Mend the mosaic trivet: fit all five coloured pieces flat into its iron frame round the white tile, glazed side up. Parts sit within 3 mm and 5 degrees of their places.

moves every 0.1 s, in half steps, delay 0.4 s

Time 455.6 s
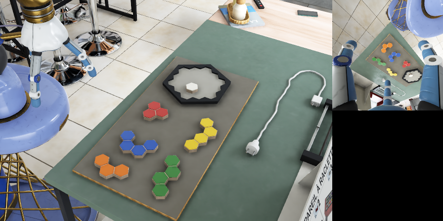C543 R441629417500600500525500597142t500418647i571541647m429541647e366565450

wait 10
B501504500
B502515500
B503527500
B505537500
B506541500
B506540499
B504532500
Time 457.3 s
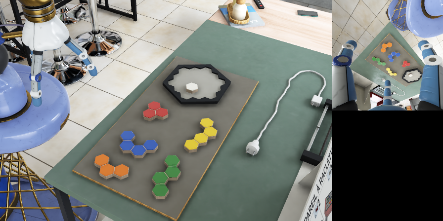C543 R442629421500600500525500597142t500418647i571541647m429541647e368565456

B502521500
B501509500
hold
hold
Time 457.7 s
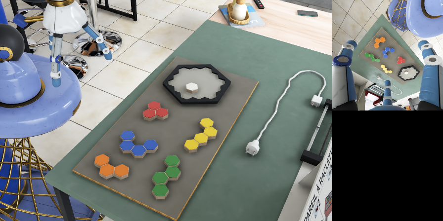C543 R449629437500600500525500597142t500418647i571541647m429541647e374565471

hold
hold
hold
R501510498500516500500t500501500i499500500m501500500
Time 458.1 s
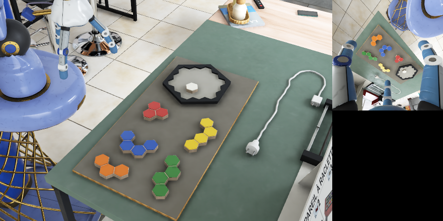C543 R450629440500600500525500597142t500418647i571541647m429541647e375565473

R502522494500534500500t500507500i494497500m506497500
R505534491500548500500t500512500i490494500m510494500
R506544489500556500500t500511500i491494500m509494500
R506552487500562500500t500509499i491495499m509495499
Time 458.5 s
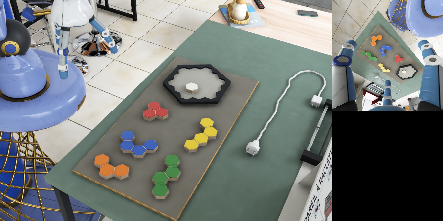C543 R450629441500600500527500596142t500418647i571541647m429541647e376565473

R505556484500562500500t500506500i491495500m509495500
R507558485500562500500t500505500i490495500m510495500
R507558485498562499500t500505500i490494500m510494500
R508558483498562499500t500507500i490494500m510494500
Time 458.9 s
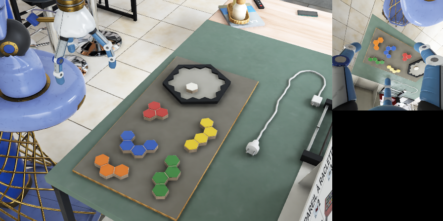C543 R451637438500600500561500579124t500430647i561535647m439535647e381563476

R507556485500562500500t500508500i490494500m510494500
R507556485500562500500t500508500i490494499m510494499
R507556485498560499500t500508500i490494495m510494495
R505556484498562499500t500508500i490494491m510494491
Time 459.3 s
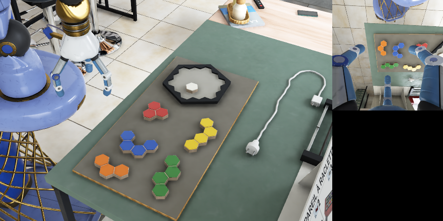C543 R453650435499600500591500542102t500437647i549529647m451529647e390563478

R508554483498562499500t500509500i494497494m506497494
R508554483500562500500t500510497i496498495m504498495
R507554485500560500500t500512492
R507552485498560499500t500509495i496498498m504498498e562516503
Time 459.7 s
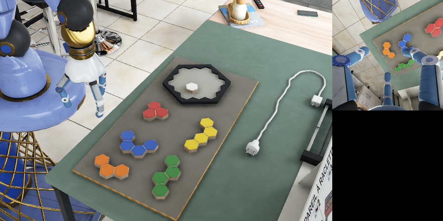C543 R454663432499600500600501496076t500447647i537521644m463521644e401563479

R505550484498562499500t500513500i485491493m515491493
R508550483498562499500t500501499i501500500m499500500
R508550483498562499500t500504497i498499499m502499499
R507550485498562499500t500497495i506504500m494504500
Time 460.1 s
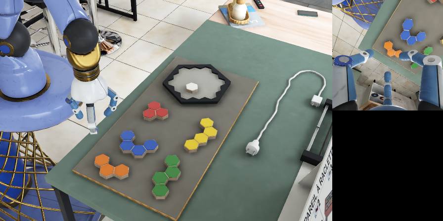C543 R456676428499600501587501451058t500461642i531518638m469518638e416566479

R507548485501560498500i505503501m495503501
R507546485501560498500
R507544485498562499500t500499499
R507542485498562499500t500500499e549534496
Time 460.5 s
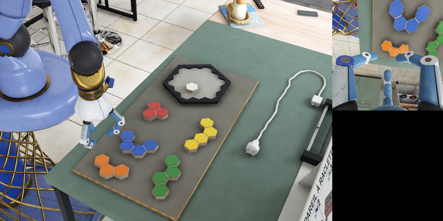C543 R458687424499600500554500416047t500467640i527515636m473515636e429572478

R505538484500562500500
R506526487500562500500
R506514487498560499500t500499500
R505504491498552499500
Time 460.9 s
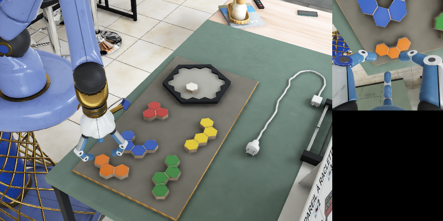C543 R459697421500600500510500401055t500465637i531518637m469518637e440579476

R502500494500544500500
R501500496500530500500
R501500498500516500500
hold
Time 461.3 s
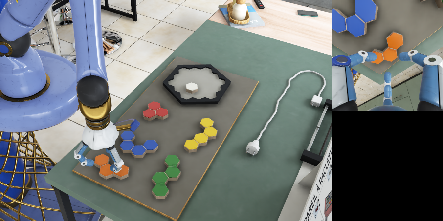C543 R460702418500600500465500406056t500464637i531518637m469518637e447585477

R500500500500502500500
hold
hold
hold
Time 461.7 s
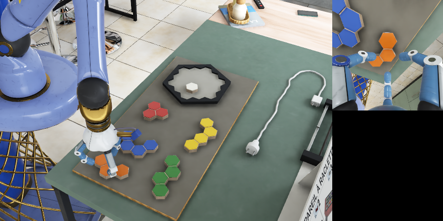C543 R461702417500600500447500415056t500464637i531518637m469518637e448586477

R500522497t500505496i495497496m505497496
R500544497500498500500
R500542497
R500530500t500502499i497498499m503498499
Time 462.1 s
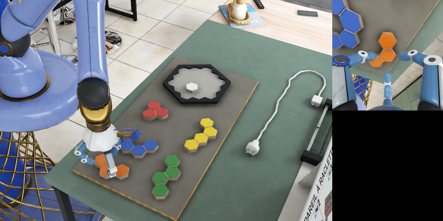C543 R461702417500600500447500415056t500464637i531518637m469518637e448586477

R500518500498500499500i496498499m504498499
R500510500t500501500i495497500m505497500
R500504500t500502500i495497500m505497500
R500502500t500503500i496497500m504497500
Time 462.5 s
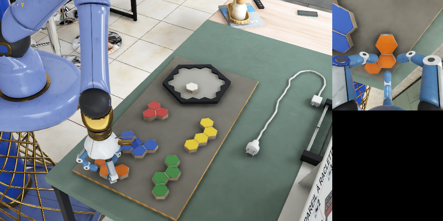C543 R461711417500600500447500415045t500469633i526515633m474515633e452590473

Ri495497500m505497500
Ri499499499m501499499
Rt500509496i489494493m511494493
Rt500516491i480489485m520489485
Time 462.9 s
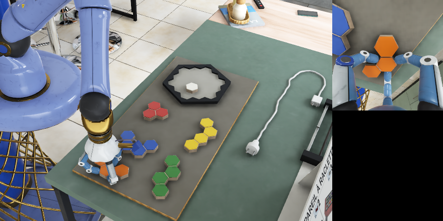C543 R461712417500600500447500415036t500471633i521512633m478512633e452591473

Rt500521487i475486478m525485478
R500498500t500520488i476486480m524486480
R500490500
R500484500
R500478500
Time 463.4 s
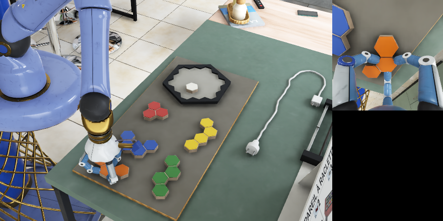C543 R461712417500600500447500415033t500473632i520512632m480512632e452591473

R502472501500498500500e492490517
R509468515500484500500e488484524
R519468531500468500500e482478529
R532472546500452500500
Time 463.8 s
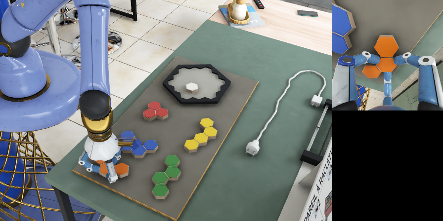C543 R461710417500600500447500415033t500473632i520512632m480512632e451589474

R541478561500442500500
R550488574500438500500
R555496581502438501500
R559498583502438501500
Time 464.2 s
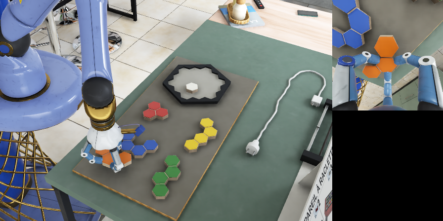C543 R465703423500600499467500405033t500473632i520512632m480512632e447585480

R557498582500438500500
R556500584501438498500
R556500584501440498500
R557498582501438498500e500506531
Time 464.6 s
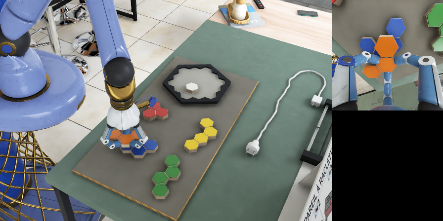C543 R476701440500600500514500401033t500473632i520512632m480512632e444582488

R556498584500438500500
R556498584500438500500
R557498582503438500500
R557498582503438500500
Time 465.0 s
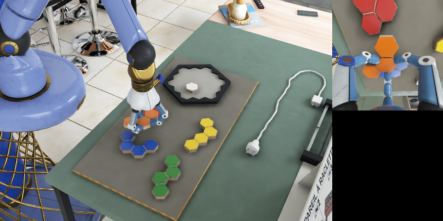C543 R489702459500600500558500418033t500473632i520512632m480512632e443582495

R557500585501438498500
R556500584501438498500
R555498581501440498500
R557498582500438500500
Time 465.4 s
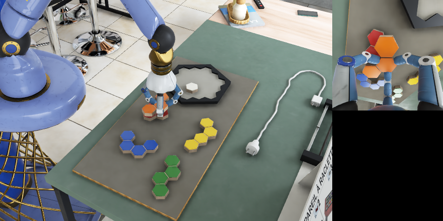C543 R501701477500600500589500454033t500473632i520512632m480512632e445585501

R559498583500438500500
R559498583501438498500e524536525
R555498581501440498500
R556498584501438498500
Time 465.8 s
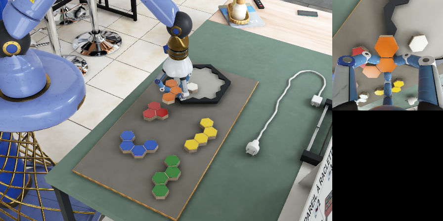C543 R513702496499600500600501500033t500473632i520512632m480512632e449590505

R557500582501438498500
R550500574501440498500
R544500564501440498500
R535500549501446498500
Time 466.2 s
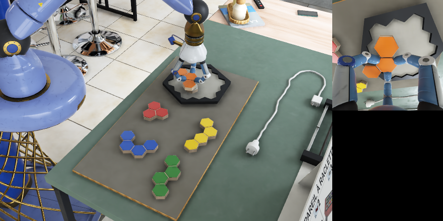C543 R526701514499600500589501546033t500473632i520512632m480512632e455599510

R527502537501456498500
R515506523501470498500i475487481m525486481
R508510512501482498500
R505510504
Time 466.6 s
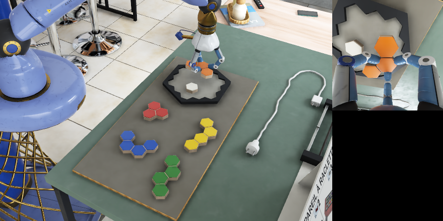C543 R535702529499600500560501580033t500473632i520512632m480512632e461610512

R502506501
R500502500
R498500499
hold
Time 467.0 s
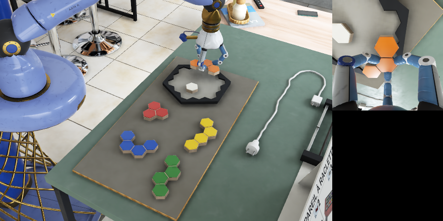C543 R538704532500600500547500588033t500474632i520512632m480512632e463614513

hold
hold
R499506504499500502500
R497512507497498503500
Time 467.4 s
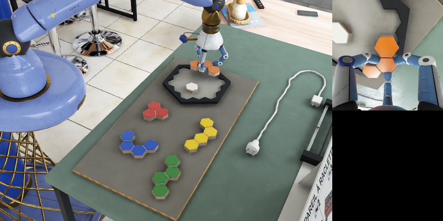C543 R538704532500600500547500588033t500474632i520512632m480512632e463614513

R498512506
R499510502
R500508500
R500510500
R500510500
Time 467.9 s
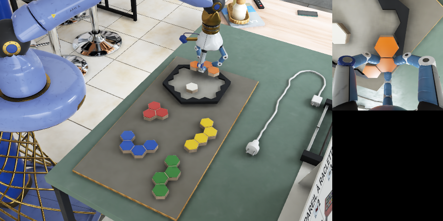C543 R537706533498600499547501588033t500474632i520512632m480512632e464617513

R500508500
R499504502
R500502503
R500502503
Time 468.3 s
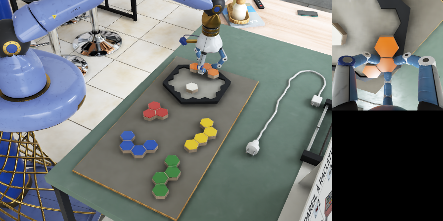C543 R537708533498600499547502588033t500474632i520512632m480512632e464618514

hold
R500500500
hold
hold
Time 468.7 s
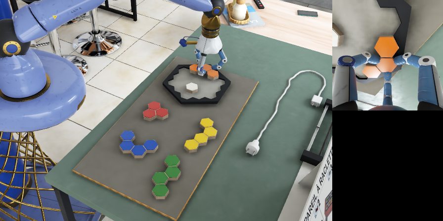C543 R537710533499600499547501588033t500474632i520512632m480512632e464619514

Rt500510494i486493492m514492492
R500502500t500499500i499500500m501500500
R500498500i501500500m499500500
R500492500t500499500i501501500m499501500
R500476500t500499500i501501500m499501500
R497462497499502502500t500498499i502501499m498501499
R487464484499510502500t500493502i508504502m492504502
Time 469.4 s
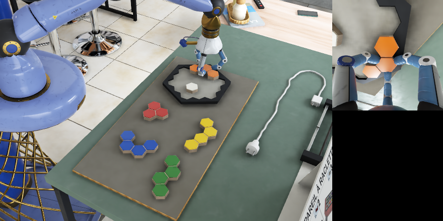C543 R538710534499600499547501588036t500472633i521512633m479513633e464619514

R478474467500520500500t500493504i509505505m491505505
R465490448500530500500t500495504
R453502434500536500500e470440489
R445504422500538500500
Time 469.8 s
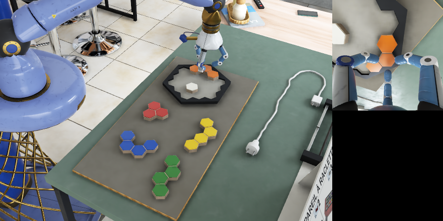C543 R536704532498600499550502587041t500469633i523514633m476514632e463614513

R440500415500540500500
R438498411500540500500
R436498410499538502500
R436500410499538502500
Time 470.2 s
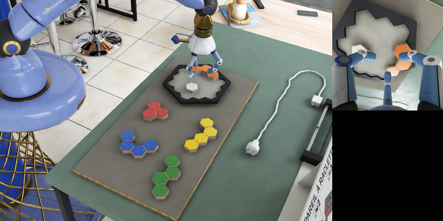C543 R527703518499600500570501571055t500464637i531518637m469518637e457601510

R438500411499540502500
R438500408499540502500
R436500410500538503500
R438500411500538500500e479476472
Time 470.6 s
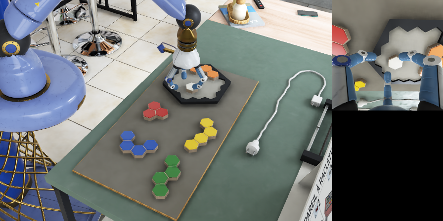C543 R514703499500600500588500548055t500464637i531518637m469518637e450589503

R438500411500538500500
R436500410499538502500
R438500411499538502500
R438500411499540502500
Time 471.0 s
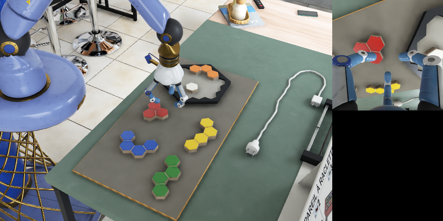C543 R500703479500600501598500520055t500464637i531518637m469518637e444583495

R440498413499540502500
R445498422500538500500
R452500433500538500500
R462500446499534502500
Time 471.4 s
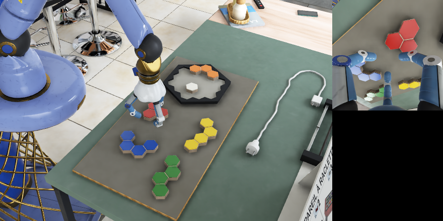C543 R486703459500600500600500490055t500464637i531518637m469518637e440579487

R473500460499528502500
R483500476499518502500
R492500488499510502500e505504504
R497500495e503502505
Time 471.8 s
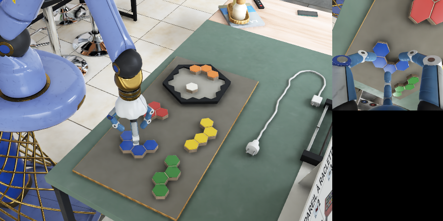C543 R476703444500600501593500463055t500464637i531518637m469518637e438577481

R500500497500502500500e500500503
Re502500501
hold
hold
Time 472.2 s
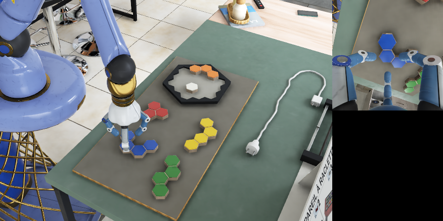C543 R474703441500600500589500454055t500464637i531518637m469518637e439578480

hold
R500522500t500506496i496498495m504497495
R500542500498500499500
R501542498i497498496
R500530500t500501499i497498499m503498499
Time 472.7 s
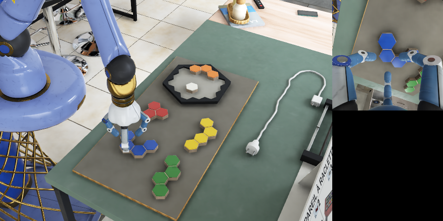C543 R474703440500600500589500454055t500464637i531518637m469518637e439578480

R500518500i496497500m505498500
R502510501i496497500m504498500
R500504500t500502500i496497500m504498500
Ri495497500m504497500
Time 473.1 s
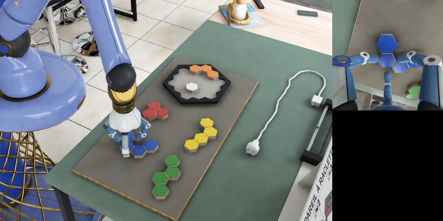C543 R474710440500600500589500453045t500470633i527516633m473515633e444582478

Rt500503500m504497500
Rt500501500i499500500m500499500
Rt500509496i490494493m510494493
Rt500516492i481489486m519489486
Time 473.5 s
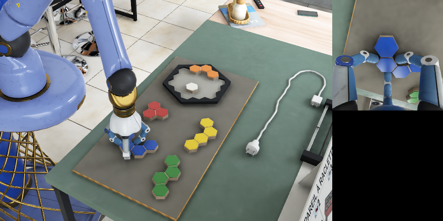C543 R474712440500600500589500454038t500470633i522513633m478513633e444583477

Rt500521488i475486479m525486479
R500498500
R500492500m524486481
R500484500
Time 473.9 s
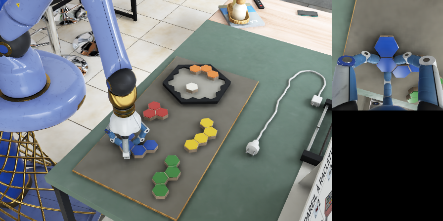C543 R474713440500600500589500454033t500473632i520511632m480512632e444583477

R500476500
R500472503
R506470515500504500500
R516468531500508500500
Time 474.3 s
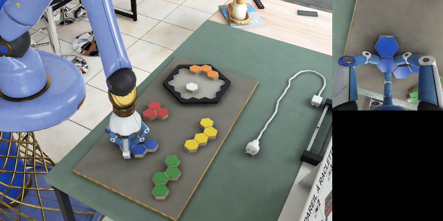C543 R474711440500600499589500454033t500474632i520512632m480512632e444582478

R525472551500510500500
R532480565500514500500
R537488579502514501500
R540496587502514501500
